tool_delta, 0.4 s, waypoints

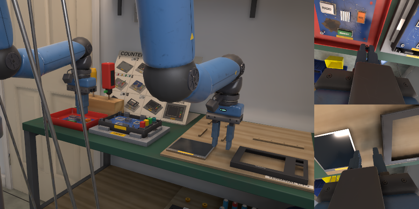R 204 308 775, 0 100 0, 89 0 -46, 30. L -259 287 983, 0 100 0, 90 0 -44, 8. Base. Camera 357, 1 25 97, 100 -4 0

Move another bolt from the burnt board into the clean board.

R500500500500500500500 L569643474500500501492 B500500500
